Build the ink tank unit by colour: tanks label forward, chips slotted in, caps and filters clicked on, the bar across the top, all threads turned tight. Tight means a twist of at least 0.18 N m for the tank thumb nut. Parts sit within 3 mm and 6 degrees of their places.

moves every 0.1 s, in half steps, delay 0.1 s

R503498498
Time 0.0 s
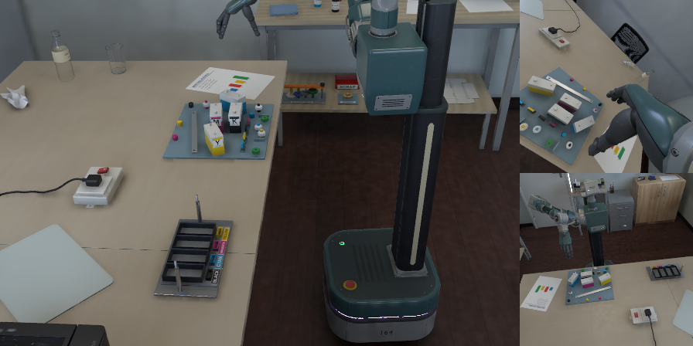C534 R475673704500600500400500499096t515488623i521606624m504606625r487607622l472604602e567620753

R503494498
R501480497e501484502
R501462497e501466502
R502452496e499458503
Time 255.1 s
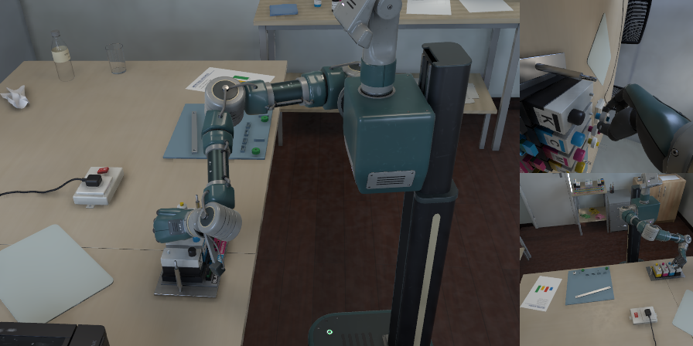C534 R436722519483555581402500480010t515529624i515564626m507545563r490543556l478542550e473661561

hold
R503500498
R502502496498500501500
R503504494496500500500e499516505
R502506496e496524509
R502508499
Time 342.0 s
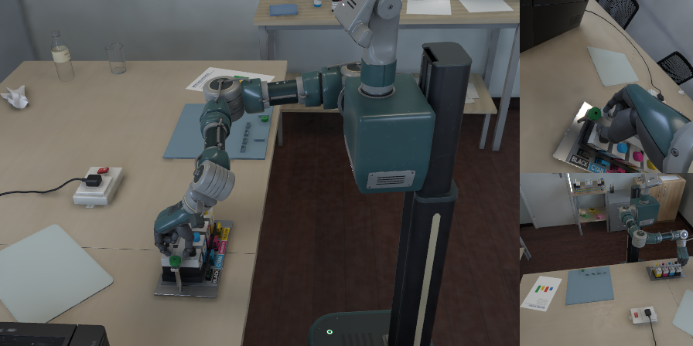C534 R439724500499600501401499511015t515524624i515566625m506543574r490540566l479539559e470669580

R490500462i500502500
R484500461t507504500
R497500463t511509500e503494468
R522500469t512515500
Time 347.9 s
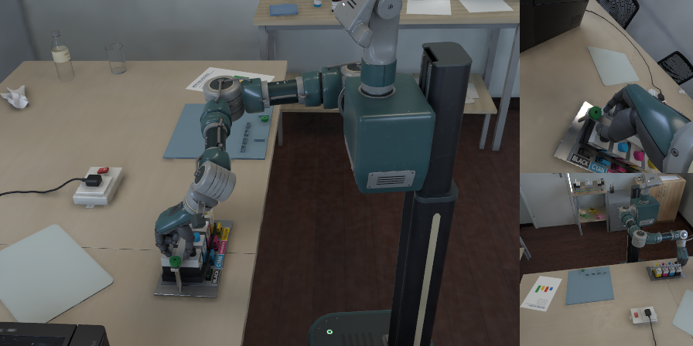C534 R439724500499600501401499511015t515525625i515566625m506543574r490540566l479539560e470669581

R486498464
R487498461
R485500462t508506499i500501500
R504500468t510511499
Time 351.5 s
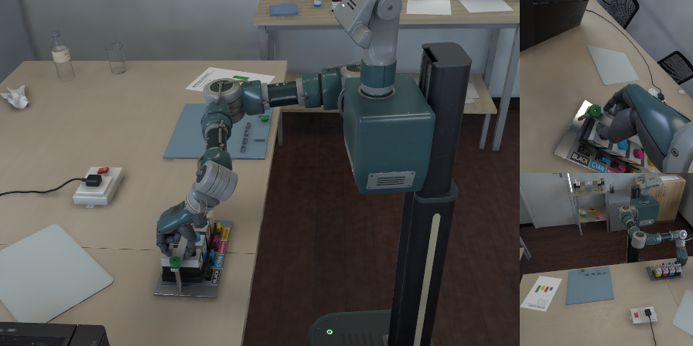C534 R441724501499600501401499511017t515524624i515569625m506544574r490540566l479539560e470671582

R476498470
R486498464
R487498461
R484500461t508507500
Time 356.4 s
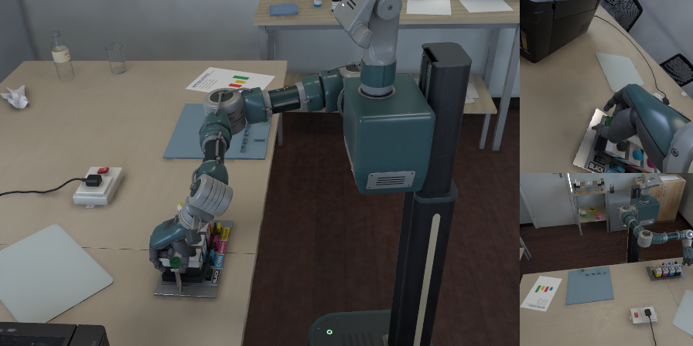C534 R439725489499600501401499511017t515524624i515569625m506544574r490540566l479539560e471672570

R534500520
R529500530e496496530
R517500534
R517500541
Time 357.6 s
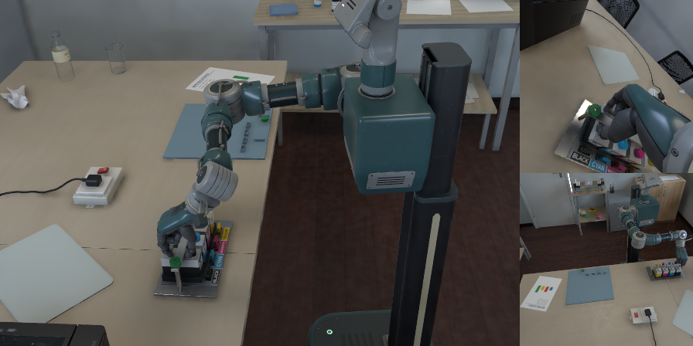C534 R442725501499600501401499511016t515524625i515568625m506544574r490540566l479539560e470672582

R502476499t500497500i500504500
R502452503
R505442525e499464526
R509446552
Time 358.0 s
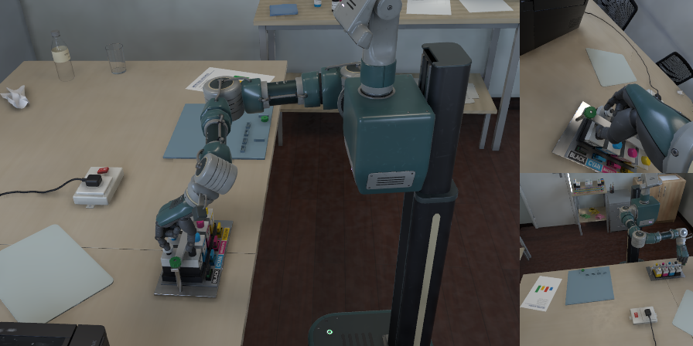C534 R442717503499600501401499511021t515522625i515572625m506544574r490540566l479539560e470667584

R512464590
R517486619
R519500634e531498634
R522506635e544500634
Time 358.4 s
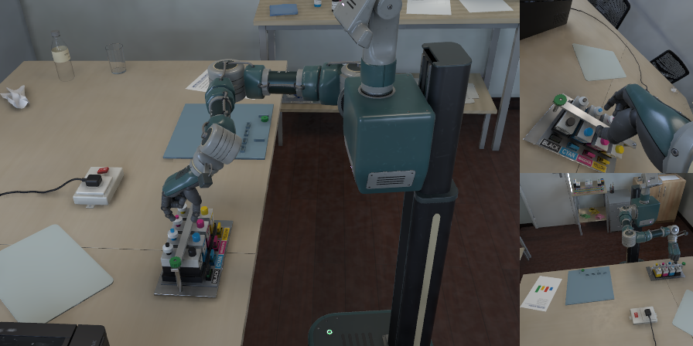C534 R444712523499600501401499511021t515521625i515572625m506544574r490540566l479539560e472665600

R524506631e556498630
R526506630501500497500
R526506630
R526506630
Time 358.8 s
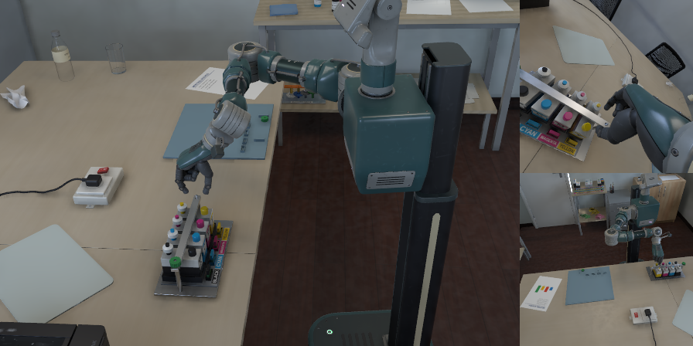C534 R449714551500600501401500511021t515521625i515572625m506544574r490540566l479539560e484665628

R528506629e612500611
R530506630e627492605
R532504629
R534504628
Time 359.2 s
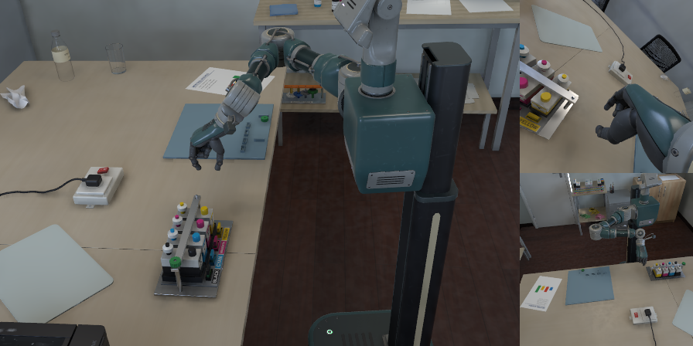C534 R456716583500600501401500511021t515521625i515572625m506544574r490540566l479539560e514665656

R534504628
R535506630
R537506629
R537504629
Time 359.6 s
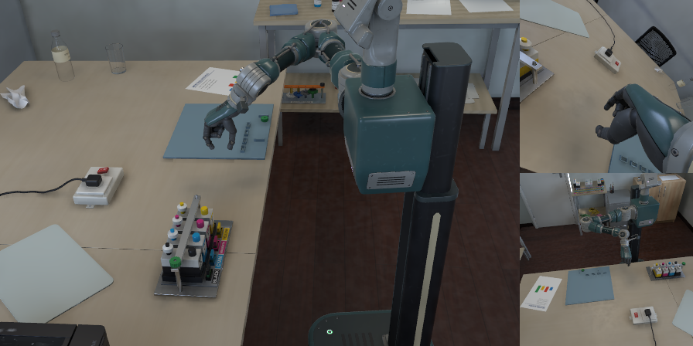C534 R462717607500600501401500511021t515521625i515572625m506544574r490540566l479539560e539665665

R537504629
R538506628
R541506629
R543506628e595492480
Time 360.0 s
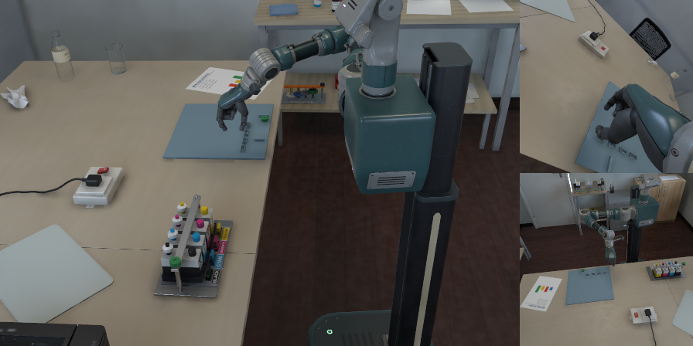C534 R472718638501600501401501511021t515521625i515572625m506544574r490540566l479539560e573663665

R545504627e579498478
R545504627e566496478
R546510626e547496482
R546514626503502501500e538506485
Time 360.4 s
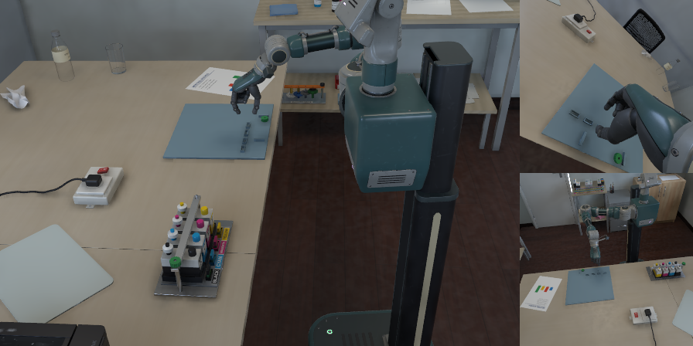C534 R482720665501600500401501511021t515521625i515572625m506544574r490540566l479539560e587662660

R546528621e526512490
R546544612e511514496
R537562589
R527574563
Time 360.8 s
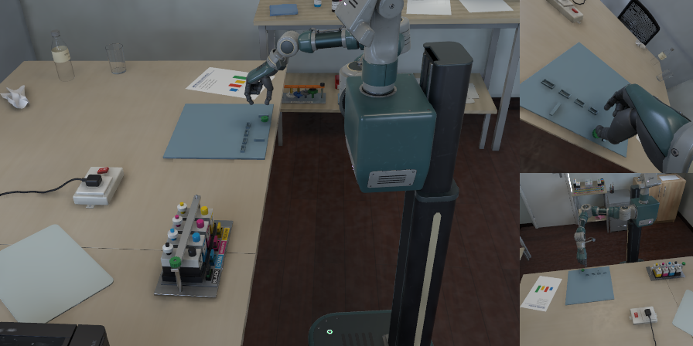C534 R491729689501600501401501511021t515521625i515572625m506544574r490540566l479539560e591664659

R513568532
R506550510
R502526499
R501508497
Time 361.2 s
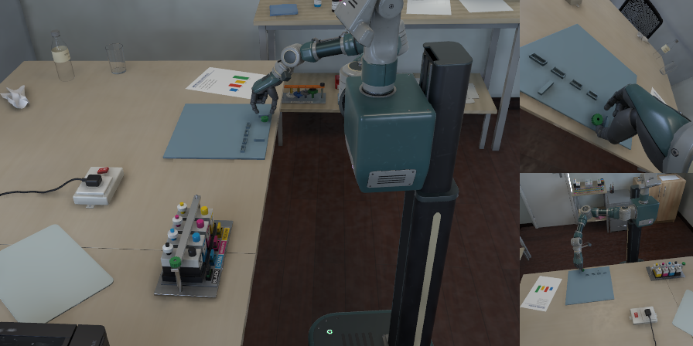C534 R493740693501600501401501511021t515521625i515572625m506544574r490540566l479539560e589666660

hold
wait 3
R498498497
hold
hold
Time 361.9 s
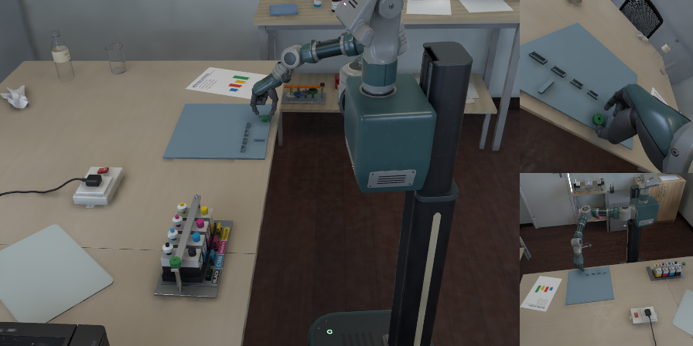C534 R493740693501600501401501511021t515521625i515572625m506544574r490540566l479539560e588666660

hold
R501508497
R501516497500498500500
R500522500
R499520498t500504500i500497500
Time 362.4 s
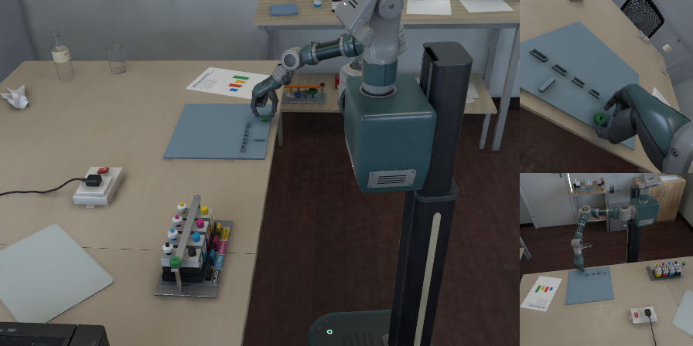C534 R493743693501600501401501510021t515521625i515572625m506544574r490540566l479539560e588667660

R500516496t500506500i500495500
R501508497t500506500i500495500
R501504497t500505500i500495500
R499500498t500505500i500495500
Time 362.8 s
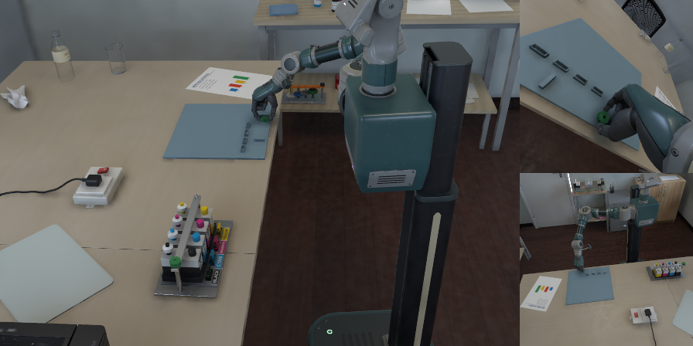C534 R493746693501600501401501510013t515527625i515568625m506543574r490540566l479539560e587667660

Rt500505500i500495500
R501494497t500501499i500498499
R500474496t501506498i501493498m500500499l500501499
R498448492t501511496i502488496m500500497r500500497l501500497e513496495
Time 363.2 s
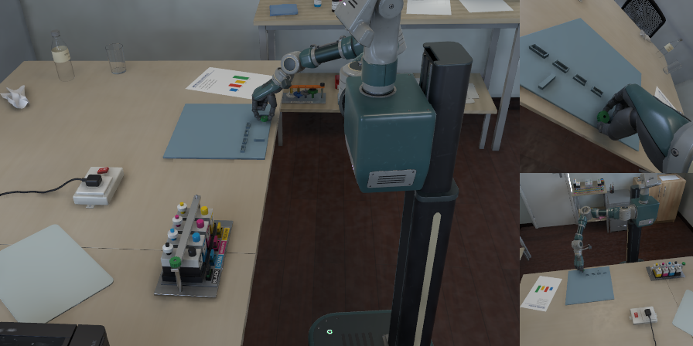C534 R493745693501600501401501510010t515529625i515565626m506544574r490540566l479539560e587667661

R490418474t501515496i502486496l501501497
R481400451t501514496m500500497r500500497
R472406422m500500497r500500497l501500498e507482496
R461422400m500500497l500500498e500486500
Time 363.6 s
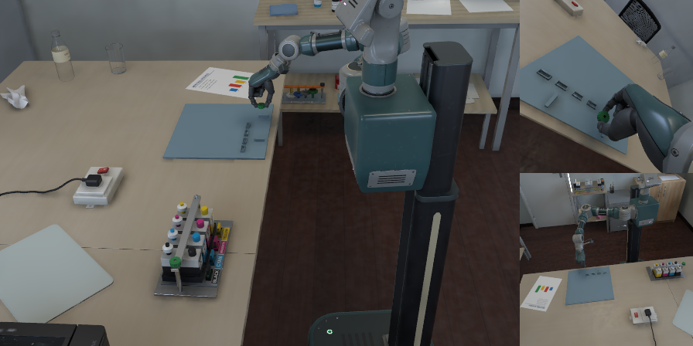C534 R489725684501600501401500510009t515530624i516564625m506544570r490540562l479540556e591663659

R456442387m500500497r500500497l500500498e485490506
R454458379e472492511
R453472373m500500497r500501497l500501498e459500517
R454480372e446500519
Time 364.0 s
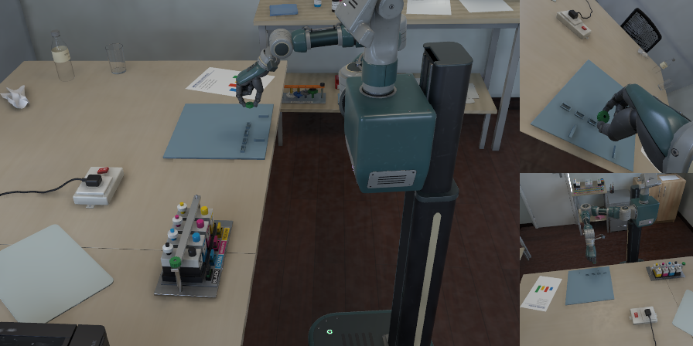C534 R481716663501600502401500511009t515530624i516564625m506544567r490540559l479540554e588661660

R456486371m500500497r500501498l500501498e434504522
R458494370e421508522
R455496369m500501498r499501499l500501498
R458498370497500499500
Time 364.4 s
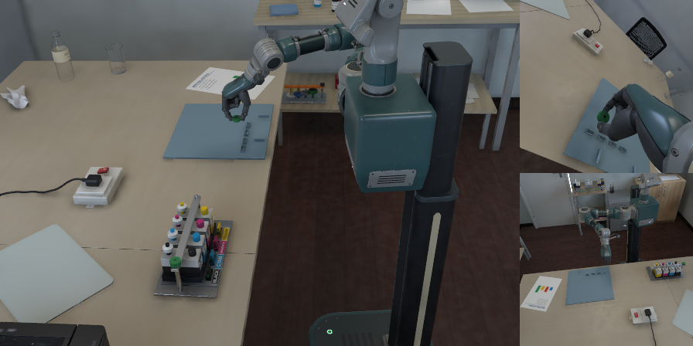C534 R471714636500600502401500511009t515530624i516564625m506544564r490541557l478541552e574662664

R460498369
R461498370r500501499
R461500370
R462500369
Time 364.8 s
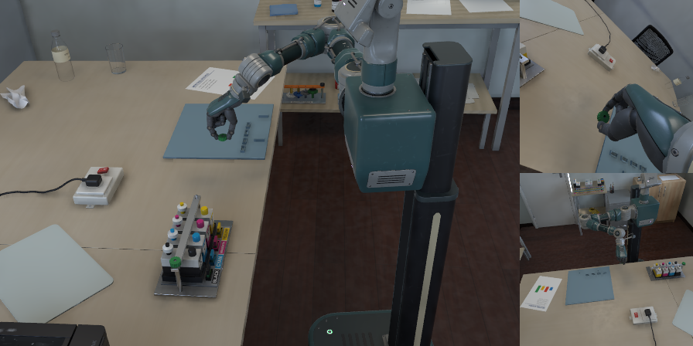C534 R462713609500600501401500511009t515530624i516564625m506545563r490542556l478542551e548664666

R464498369e349510453
R464498369e354506438
R464498369e361502425
R468502371
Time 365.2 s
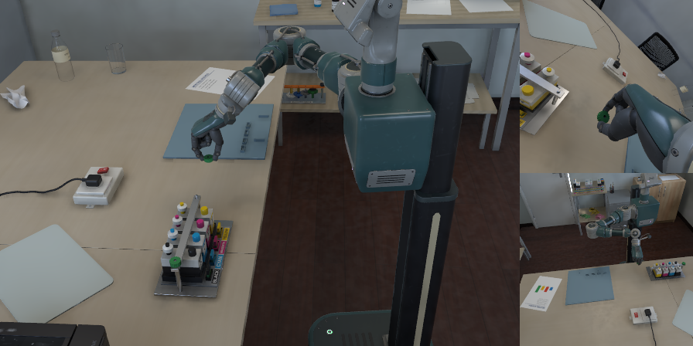C534 R453713581500600501401500511009t515530624i516564625m506545563r490543556l478542550e515666657

R473508384501500502500
R477512403
R487526441
R497530474
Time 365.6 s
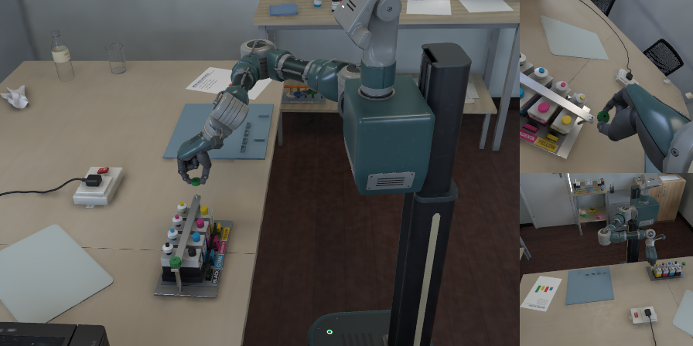C534 R447717558500600501401500511009t515530624i516564625m506545563r490543556l478542550e490669636

R503522494
hold
hold
hold
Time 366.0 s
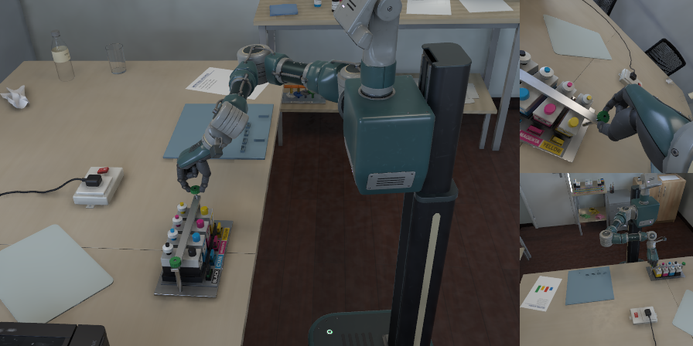C534 R447720557500600501401499511009t515530624i516564625m506545563r490543556l478542550e490671636

hold
hold
R503500501
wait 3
R503502498503500501500
R503506498507500500500
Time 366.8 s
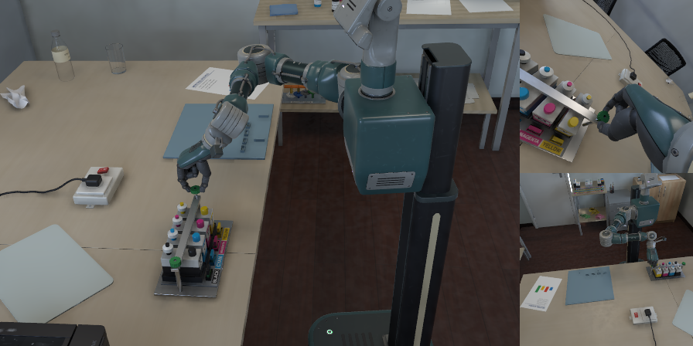C534 R447720558500600501401499511009t515530624i516564625m506545563r490543556l478542550e490671636

R503508498509500500500
R502508499
R502508499
R502510499
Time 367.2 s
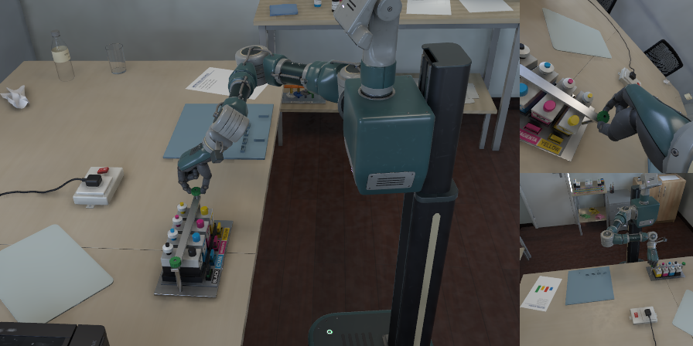C534 R447722558500600505401499511009t515530624i516564625m506545563r490543556l478542550e489672635

R502510499
R503510498
R503508498
R502506499
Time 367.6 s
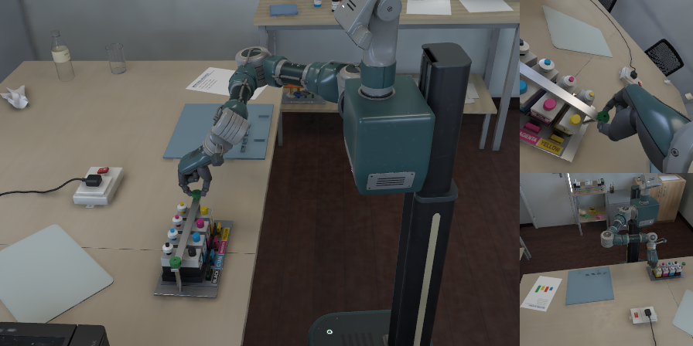C534 R447724558500600505401499511009t515530624i516564625m506545563r490543556l478542550e489673635

R502504499
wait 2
Rt501509498i501490498
Rt500503499i500497499
Rt500499500i500501500
Rt500499500i500501500
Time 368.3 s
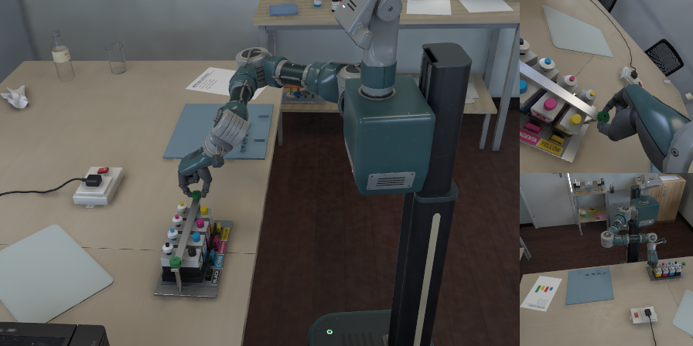C534 R447724558499600505401499511010t515530624i515565625m506545563r490543556l478542550e489673634

Rt500498500i500502500
Rt500498500i500502500
Rt500497500i500503500
Ri500502500m500499503r500499502l500499501
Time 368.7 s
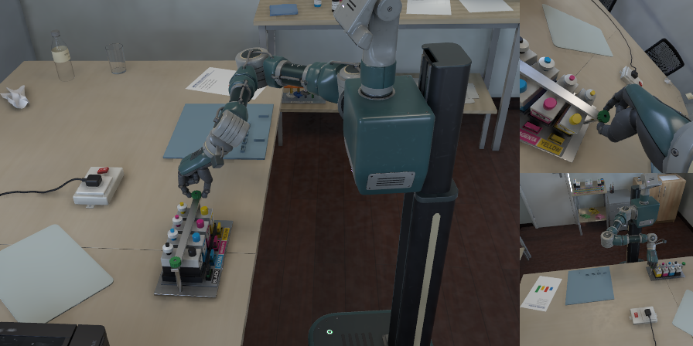C534 R447725558500600505401499511014t515527624i515567625m506545563r490543556l478542550e489673635

Rt500498500m500500506r500497503l501498505
Rm500500506r500498506l500499504
R501498495t500499500m500500506r500499504l501498504
R500498479496500500500m500499505l501499504
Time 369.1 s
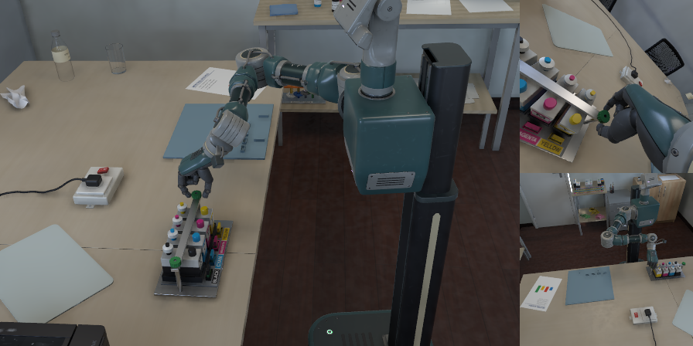C534 R447725558500600505401499511016t515525624i515569625m506544569r490540561l478540555e489673635

R501498469491500500500r500500502l501499504e492498491
R514498480m500500502r500500502e498496497
R528498500m500500502r500500502
R527500519r500500502l500500501
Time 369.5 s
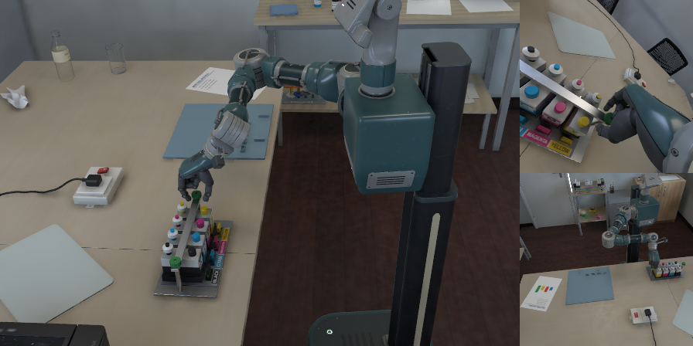C534 R449724554500600501401499511016t515525624i515570625m506543574r490540564l479539559e488673633

R517498530r500500502
R519500537r500500502
R519500537i498490499
R498500529i499486498
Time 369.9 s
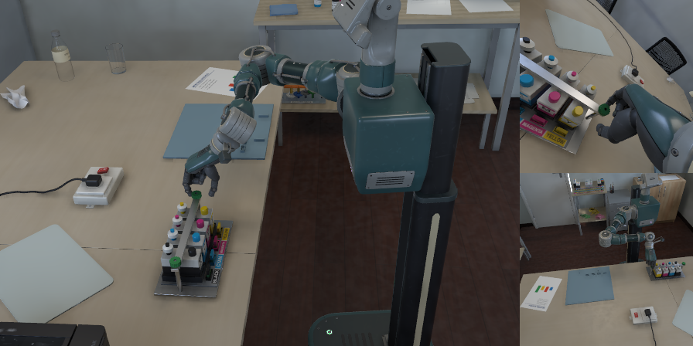C534 R452724560499600501401499511021t515525624i515579626m506543575r490540566l479539559e492673638

R469500518i500487498
R453500499i500498499
R458500483i500502500
R475498468i500504501
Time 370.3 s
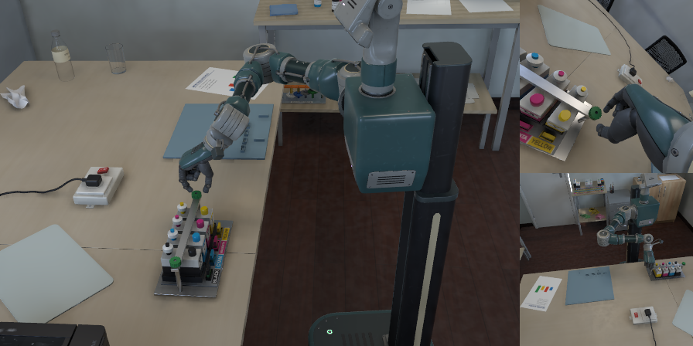C534 R445724562500600501401500511015t515525624i515567625m506543575r490540566l479539560e493673639

R487498466
R487498461e476498474
R487498461t509506500e477496472
R506498467t511511500
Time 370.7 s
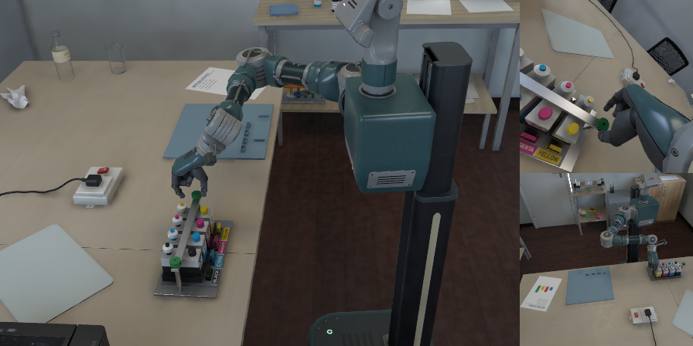C534 R442724555500600501401500511027t511514625i515569625m506543575r490540566l479539560e488673633

R533500477t508515499
R549500497t502506500
R546498515t498500500
R530498529t497497500
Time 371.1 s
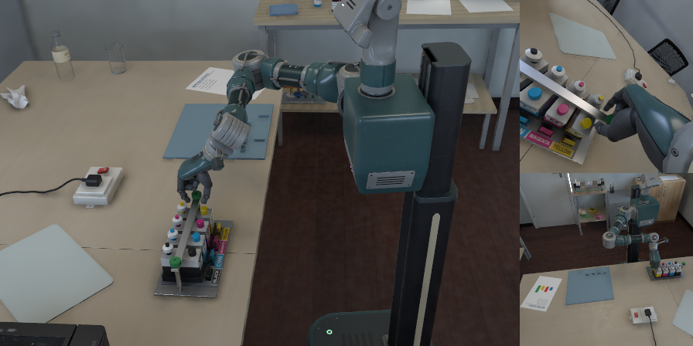C534 R448724553499600501401499511014t518527624i515569625m506543575r490540566l479539560e487673632

R516500532
R517502538i499495499
R521502536i499490498
R497500527i500487498
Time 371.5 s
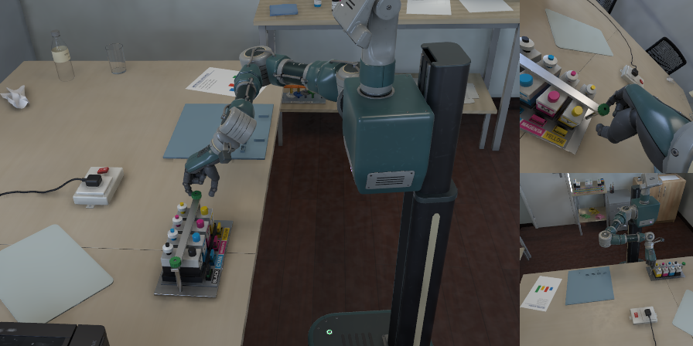C534 R452724561499600501401499511020t515525624i514576626m506543575r490540566l479539560e494673640

R468498516i501488498e509490511
R453500499i500498500e493492492
R458500483i500502501e482498480
R475500468e476502474
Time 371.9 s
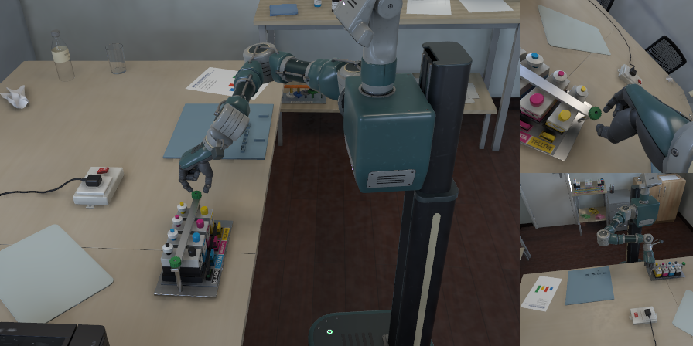C534 R445724562500600501401500511016t515524624i515567625m506543574r490540566l479539560e493672639

R489500465e476500474
R487498461i500501500e476502474
R487498461t508506500
R506498467t510511500
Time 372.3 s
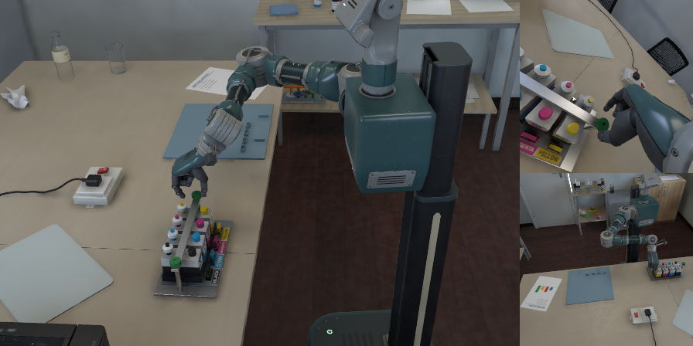C534 R443725556500600502401500511027t509514625i515569625m506543575r490540566l479539560e489672635

R533500477t508514499
R549500497t502506499
R546498515t499500500
R529498527t497498500
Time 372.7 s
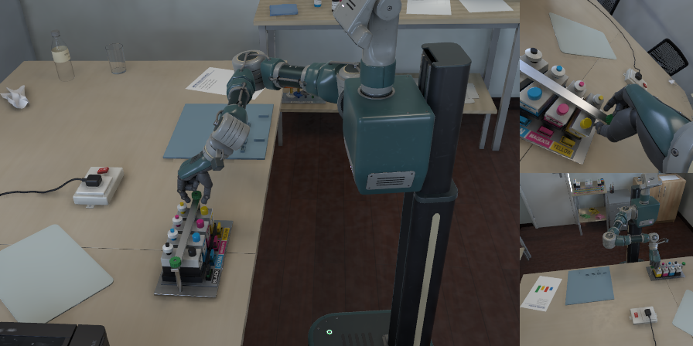C534 R449725553499600501401499511014t518527624i515569625m506543575r490540566l479539560e487674632

R516500532
R517502538t498498500
R519500537t499499500i498491499
R498500529i500487498e521490525
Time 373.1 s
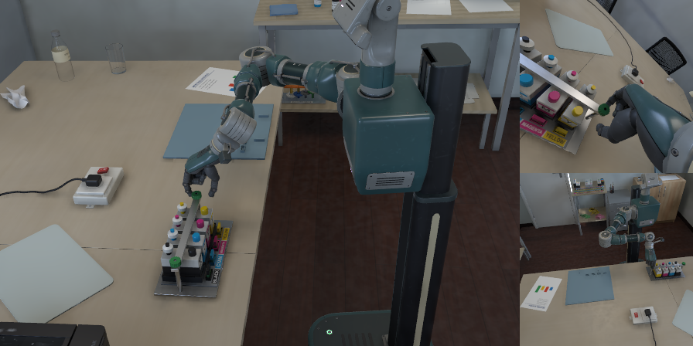C534 R452725561499600501401499511020t515525624i514576626m506543575r490540566l479539560e494673640

R471500519i501488498
R472500507i500498500
R489500501i500502501
hold
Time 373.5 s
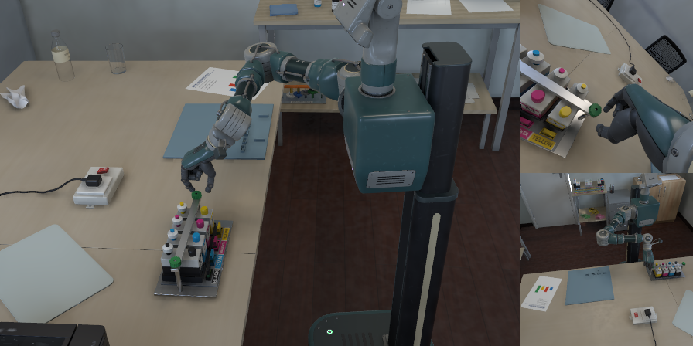C534 R448725564500600501401500511016t515524624i515567625m506543574r490540566l479539560e495672641

hold
R484496488
R469494478498500501500
R475496468
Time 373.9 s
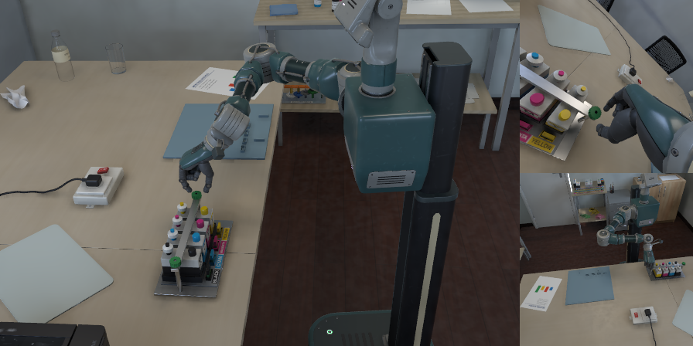C534 R445724562500600501401499511016t515524624i515569626m506543574r490540566l479539560e493672639

R487500466
R487500461t504503500
R484500461t508506500
R505500465t511511500
